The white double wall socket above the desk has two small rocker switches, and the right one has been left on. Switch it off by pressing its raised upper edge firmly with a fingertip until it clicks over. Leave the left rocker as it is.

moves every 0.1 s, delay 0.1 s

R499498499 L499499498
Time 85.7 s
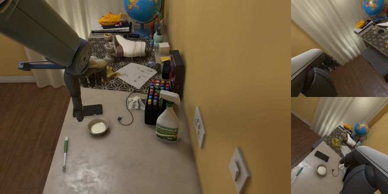C541 R450633405500600500497500600136t521485675i530648677m506649678r482650673l460647646e444499293 L308604495500600500504500400136t522516675i530351677m506351678r482350673l460353646e217589415

Rt510505502i500505498m500501500
Rt552537501i502521490m500513498r500506498l500501499
R499499498t582580481i505540476m500532493r498517494l496506496
Rt571615452i507548465m500549483r495541479l491514490
Rt514622433i506534473m501551472r494541477l485526478
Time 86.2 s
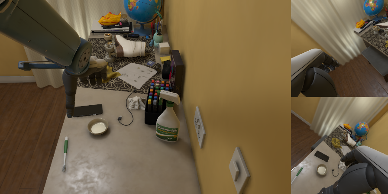C541 R450633405500600500497500600114t592538669i533674664m505673674r481662669l459647646e444499293 L308604495500600500504500400136t522516675i530351677m506351678r482350673l460353646e217589415

Rt475587448i503517484m501534475r495534475l487524479
Rt473541476i502508492m501513488r498513489l492514486
Rt486510496i499503497m500499501
Rt497488510i490471522m499467523r500487511l499499500
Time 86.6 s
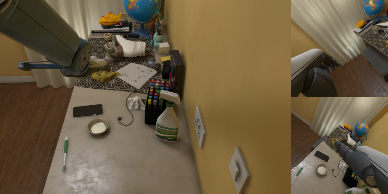C541 R450633405500600500497500600041t585644608i537698645m506715648r476702643l445670627e444499292 L308604495500600500504500400136t522516675i530351677m506351678r482350673l460353646e217589415

Rt489469517i486420538m499393524r504421528l503467519
Rt474451514i490386529m502359473r508368493l515411511
Rt452443499i497410509m503391433r509379445l522392469
Rt447444495m504456436r508438426l517425442 L498498499
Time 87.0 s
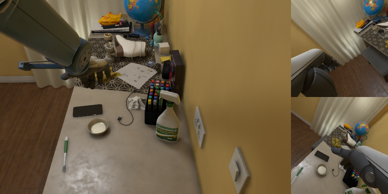C541 R450633405500600500497500600000t588623621i523603683m506581653r480589658l456603648e444499293 L308604495500600500504500400136t522516675i530351677m506351678r482350673l460353646e217589415

Rt447444495i501485497l510476448
Rt451443488i499493498m500499493l504499478
Rt455445487i499495499m500500498r500500495l501501492
R503501499501499498500t455444486i499496499
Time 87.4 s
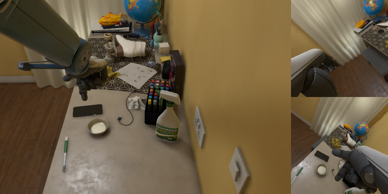C541 R450633405500600500497500600000t579620629i523578680m509562606r486557596l468555587e444499293 L307604495500600500504500400136t522516675i530351677m506351678r482350673l460353646e217589415

R510506499501499495500t456443485i498496499l500500499
R518512498502498491500t478440477i497498499
R526516499503497488500t484455493i499493498
R531520499504497485500t490483500i497501500
